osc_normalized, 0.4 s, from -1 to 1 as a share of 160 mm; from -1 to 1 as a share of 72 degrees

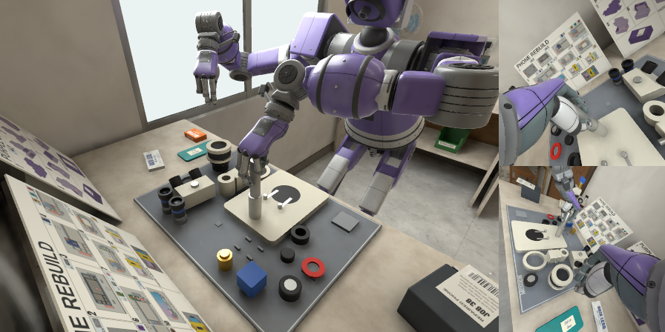R 446 -310 218, 0 0 -100, 76 65 0, 4, tips 15 37 125, 24 56 125, 6 57 125, -10 40 66. L 571 -3 148, 1 1 -100, -100 -3 -1, 15, tips 20 -33 124, 24 -61 124, 5 -64 125, -10 -43 56. Base. Camera 932 361 514, -57 -60 -55, -72 69 -1

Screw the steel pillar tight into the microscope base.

[0.000, 0.000, 0.000, 0.000, 0.000, 0.000, 0.91, 0.000, 0.000, 0.000, 0.000, 0.000, 0.000, 0.000, 0.000, 0.000, 0.000, 0.000, 0.000, -0.001, -0.034, -0.001, -0.002, -0.007, -0.014, 1.00, 0.000, 0.007, 0.006, 0.000, 0.000, 0.000, 0.005, -0.006, 0.001, 0.000, 0.000, 0.000, 0.000, 0.000, 0.000]
